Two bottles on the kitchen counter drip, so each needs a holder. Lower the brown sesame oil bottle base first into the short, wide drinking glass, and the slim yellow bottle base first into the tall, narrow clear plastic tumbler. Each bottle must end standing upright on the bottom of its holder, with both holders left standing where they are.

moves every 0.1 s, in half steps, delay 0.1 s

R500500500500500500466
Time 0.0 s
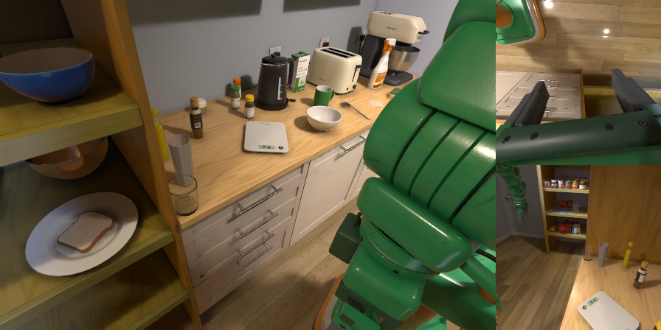C540 R534579281501600500437501422094e590496315

R497500511499504501500
R489502526494510503500
R481504545491520505500
R472504561488528508500
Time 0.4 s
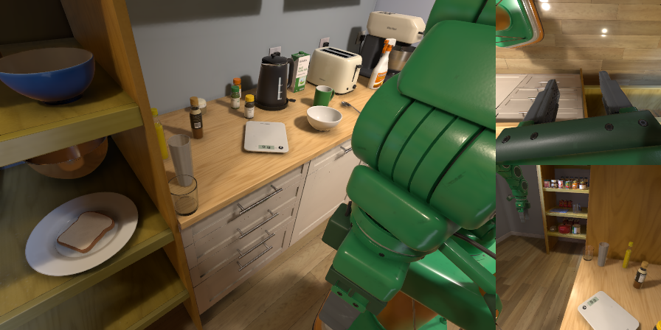C540 R533580285500600497433498426060e590495318

R468504571484530509500
R467508577484532509500
R464506576484532509500
R466506578484532509500
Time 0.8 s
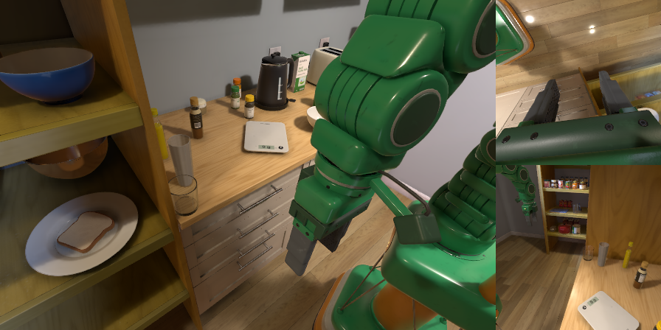C540 R526581300491599487418485445060e591494332

R466506578486534508500
R463504578485534511500
R466508578487532509500
R466506578487532509500
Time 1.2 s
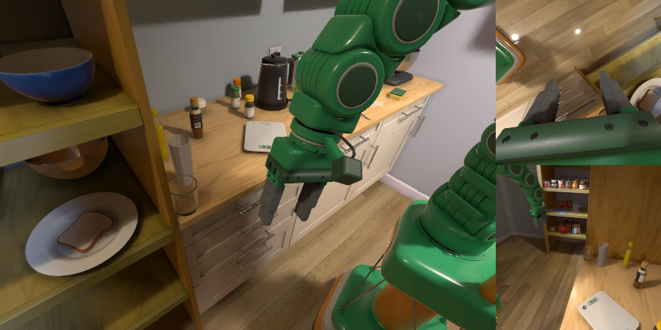C540 R518583318480596479408474469060e592493348

R466504578484534509500e506506568
R464504579484534509500e506508568
R466506581485532511500e505510561
R466506581485532511500
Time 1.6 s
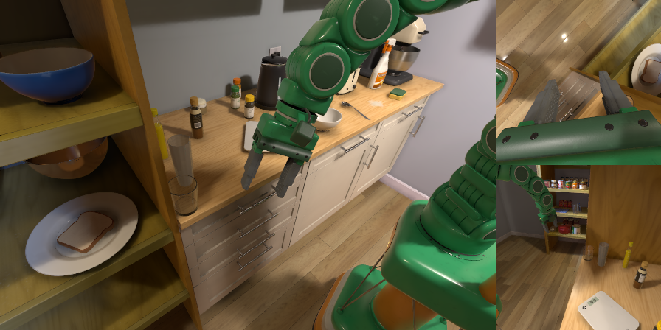C540 R510584335468591474406466497060e593495363

R466504578487532509500
R464504579487534509500
R466506581484534509500
R464506582484534509500
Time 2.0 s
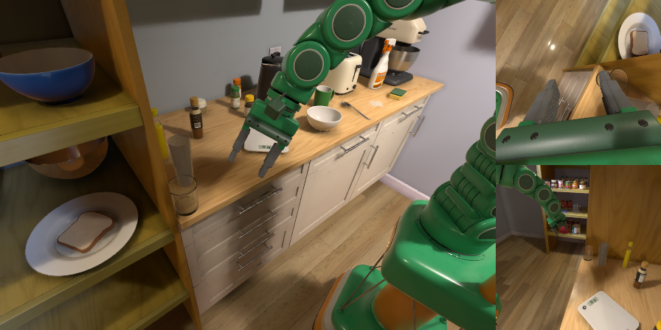C540 R502586353455585474411461525060e593498375

R466506581487532509500
R466506581485532511500
R467506579484534509500
R466504584484534509500
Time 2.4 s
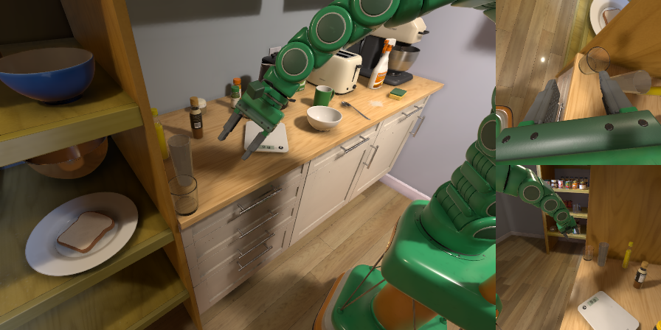C540 R495587371443579476424460550060e593501386

R466504581487532509500
R466506581487534509500
R466506584484534509500
R467508582484532509500
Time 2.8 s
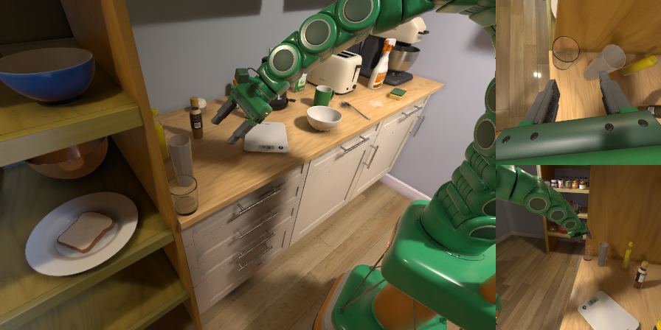C540 R487588389433572484442462572060e592505395

R466508584485534511500
R467506582487534509500
R467506582486534508500
R466506584484534509500
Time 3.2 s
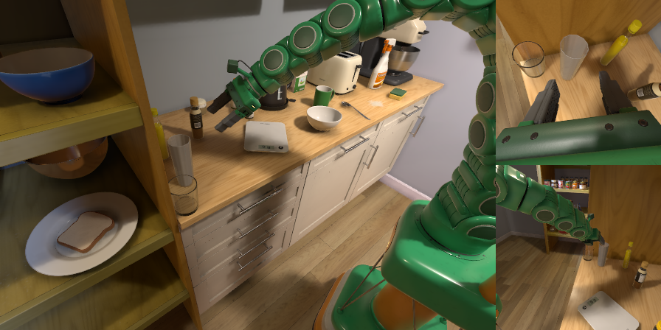C540 R480590408425566493465469588060e589510403

R467506582485534511500
R467506579487532509500
R466506584485534511500
R467504585485534511500
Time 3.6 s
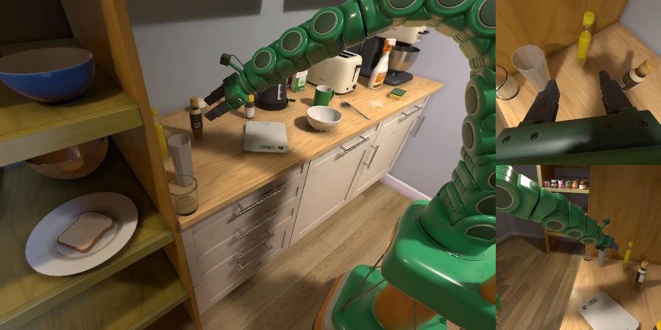C540 R473591426421561505490479597060e584515409

R469506581484534509500
R469508581484534509500
R469506578487532509500
R469504578487530509500
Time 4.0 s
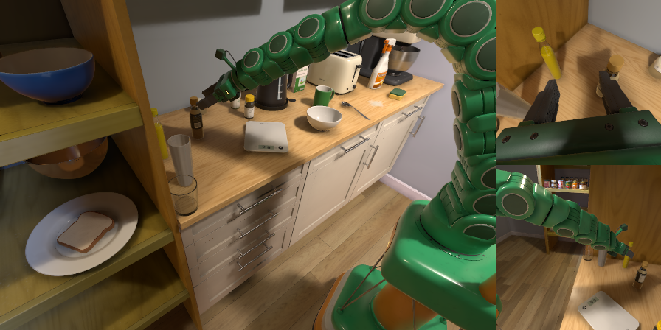C540 R466593445420557519517491598060e576520413

R473504565488526508500
R481504545493520507500
R488500522496512504500
R494500508
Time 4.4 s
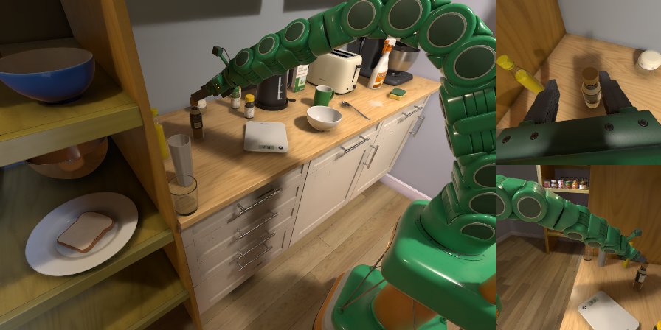C540 R462594458421554529534500594060e569523414

hold
hold
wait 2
R498512510
R495524518500502500500
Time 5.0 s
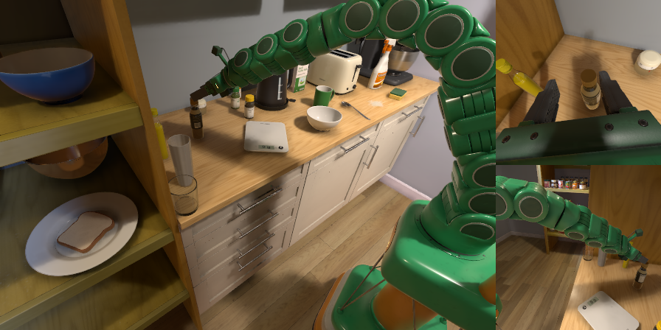C540 R461594458421554529535500594060e568524414

R491530522500504497500
R485532522
R479528519
R478522515
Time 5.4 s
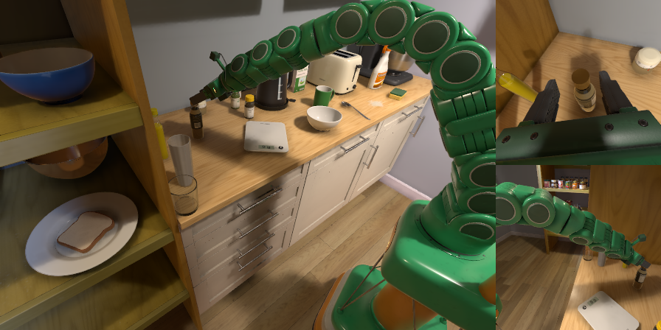C540 R459600463422555530536500593060e564528417

R478518509
R481514506
R488506505
R496500501
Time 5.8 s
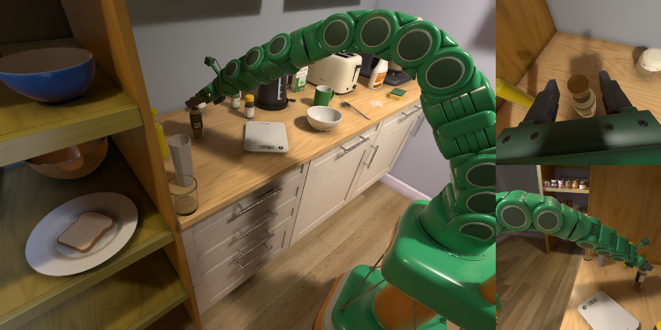C540 R454605465423556530536500593060e559533419

hold
R500498500500502500465
hold
hold
